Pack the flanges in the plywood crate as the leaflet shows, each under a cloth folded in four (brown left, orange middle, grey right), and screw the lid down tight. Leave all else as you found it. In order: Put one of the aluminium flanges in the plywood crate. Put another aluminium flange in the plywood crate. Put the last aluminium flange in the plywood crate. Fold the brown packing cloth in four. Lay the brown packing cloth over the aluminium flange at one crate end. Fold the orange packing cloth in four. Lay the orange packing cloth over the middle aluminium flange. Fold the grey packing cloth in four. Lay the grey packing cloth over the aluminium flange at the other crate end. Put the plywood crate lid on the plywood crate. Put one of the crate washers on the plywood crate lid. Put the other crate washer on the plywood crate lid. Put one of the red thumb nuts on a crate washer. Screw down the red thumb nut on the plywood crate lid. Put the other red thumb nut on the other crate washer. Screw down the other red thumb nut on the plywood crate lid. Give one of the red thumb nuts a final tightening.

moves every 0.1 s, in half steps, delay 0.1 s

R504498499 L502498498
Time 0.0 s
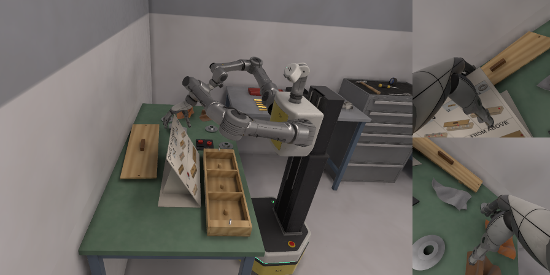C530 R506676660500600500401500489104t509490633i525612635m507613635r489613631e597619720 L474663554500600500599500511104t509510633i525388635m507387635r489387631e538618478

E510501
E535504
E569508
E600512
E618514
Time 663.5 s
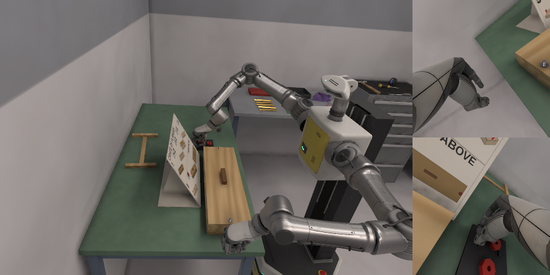C530 R503709580496600501400496502000t518543622i518567624m507548573r489545564e575610637 L538691389500600500600500502014t515471634i516428635m507453580r489457571e647635367

R502482502
R502488502
hold
hold
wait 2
R504492500
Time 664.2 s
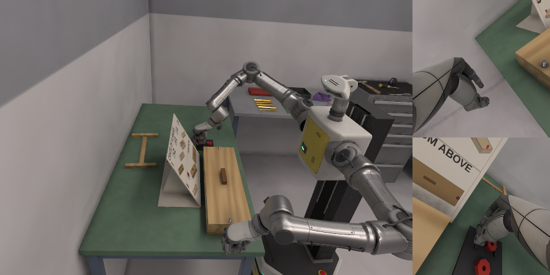C530 R503707580497600501400497502000t518543622i518567624m507548573r489545564e576609637 L538691389500600500600500502014t515471634i516428635m507453580r489457571e647635367

R508482502500498500500
R512470503498496502500
R514462503498496502500
R516456501500496500500
R518456499500496498500
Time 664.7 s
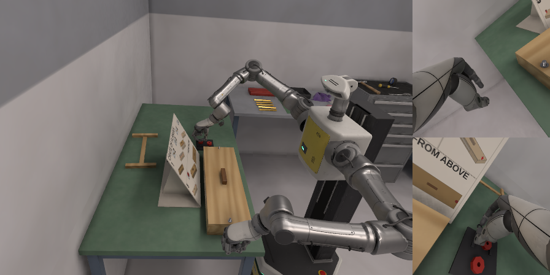C530 R506699581496600500400496499000t518543622i518567624m507548573r489545564e581605640 L538690389500600500600500502014t515471634i516428635m507453580r489457571e647635367

R524462494500494500500
R529468488
R533472482500496500500e510482499
R535476478498494498500e508482497
R538478476
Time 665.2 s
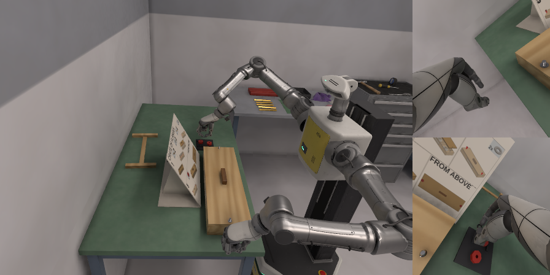C530 R513690576496600499400496495000t518543622i518567624m507548573r489545564e585601642 L538691389500600500600500502014t515471634i516428635m507453580r489457571e647635368

R540480476500496500500
R539478478500494500500
R537480478
R538482476500496498500
R538488476500494500500
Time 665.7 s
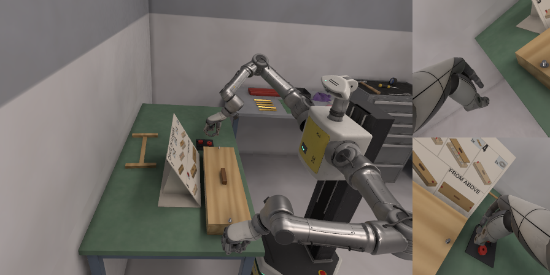C530 R523685570496600499401496491000t518543622i518567624m507548573r489545564e588597642 L538691389500600500600500502014t515471634i516428635m507453580r489457571e647635368

R536498476
R534508476
R532516476500500498500
R529520478
R523516481
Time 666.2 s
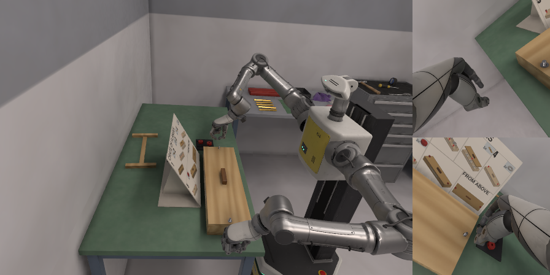C530 R532688563496600499401496489000t518543622i518567624m507548573r489545564e585597639 L538691389500600500600500502014t515471634i516428635m507453580r489457571e647635368

R517510489
R510506495
hold
hold
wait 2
R502500502
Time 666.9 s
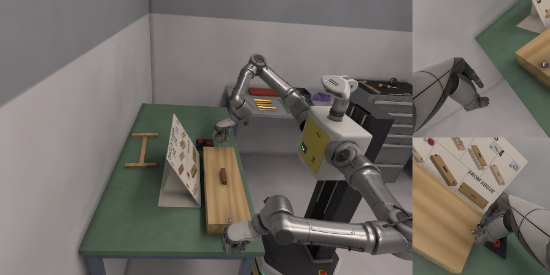C530 R534689561496600499401496489000t518543622i518567624m507548573r489545564e583597638 L538691389500600500600500502014t515471634i516428635m507453580r489457571e647635368

R502502502
R502504502
R502506502
R500508502e493498490
R500510502500500498500e491498489
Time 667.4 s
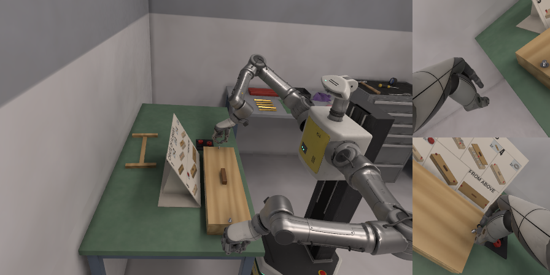C530 R534691561497600499401497489000t518543622i518567624m507548573r489545564e582597637 L538691389500600500600500502014t515471634i516428635m507453580r489457571e647635367

R502508502e492504494
R502508502
R502508502
R502508502
R502506502
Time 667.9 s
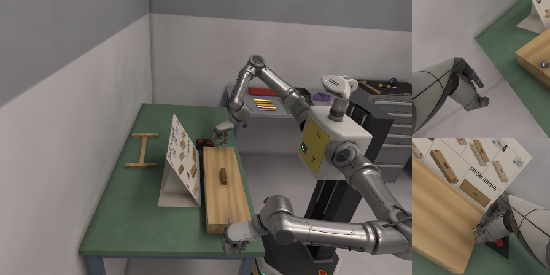C530 R534694561497600499401497489000t518543622i518567624m507548573r489545564e581598636 L538691389500600500600500502014t515471634i516428635m507453580r489457571e647635367

R502504502
hold
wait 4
R500500502
R500502502500500498500
R502502502
